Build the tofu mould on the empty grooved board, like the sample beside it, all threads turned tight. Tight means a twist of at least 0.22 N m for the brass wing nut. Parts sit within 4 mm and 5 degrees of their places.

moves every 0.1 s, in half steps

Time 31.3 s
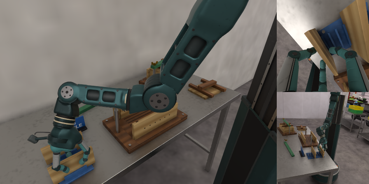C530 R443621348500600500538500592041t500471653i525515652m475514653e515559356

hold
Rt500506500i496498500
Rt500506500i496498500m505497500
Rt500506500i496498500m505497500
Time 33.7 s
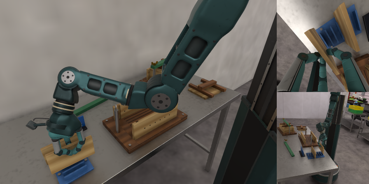C530 R445608351500600500543500590004t500494649i517510653m495503651e516559357

R545414566498540496500
R556412581501550497500
R560412585501556497500
R560414585502562499500
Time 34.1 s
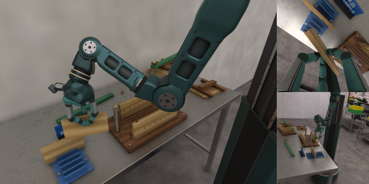C530 R456589367501600499572500569004t500494649i517510653m495503651e523562361

R562418585502566499500
R563426582504568500500
R563434582507568501500
R565448581509568501500
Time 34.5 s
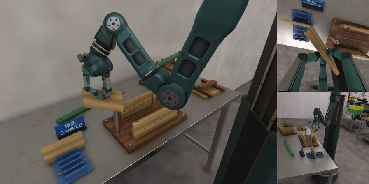C530 R469575384499600502596500528004t500494649i517510653m495503651e527562364

R565466581511568500500
R563500578510568498500
R560538570506566498500
R549568555497560499500
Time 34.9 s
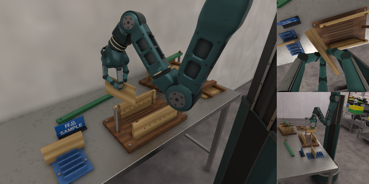C530 R481577399502600505598499481004t500494649i517510653m495503651e534564364

R535584537493548503500
R519580520493532503500
R508566508496518502500
R501542502
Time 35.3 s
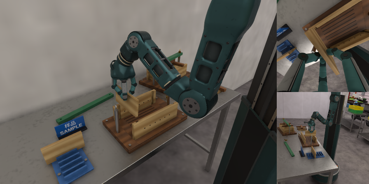C530 R485591403501600500592499462004t500494649i517510653m495503651e543566358

R500520500
R500504500501500502500
hold
hold
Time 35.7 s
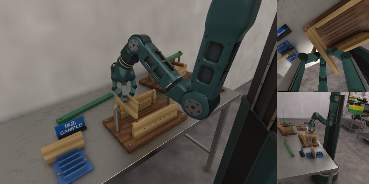C530 R485593403500600500592500462004t500494649i517510653m495503651e545566357

R500500500500500496500
R497500499501502491500
R497506499502502488500
R497514499501502491500
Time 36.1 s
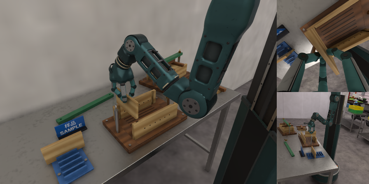C530 R485594402506600501592495461004t500494649i517510653m495503651e543566358

R500518500
R500514500
R500512500
R500514500
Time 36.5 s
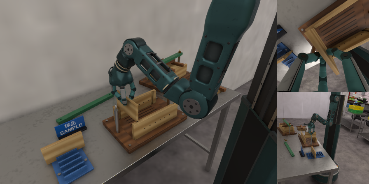C530 R485597403507600500592494460004t500494649i517510653m495503651e543566358

R500522500
R500532500
R502538499
R500540500
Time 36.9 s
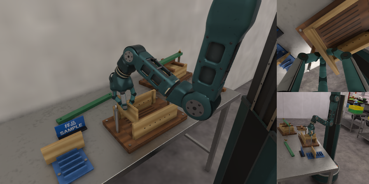C530 R485603403507600500592494460004t500494649i517510653m495503651e545566356

R500540500
R500540500
R500540500
R500540500
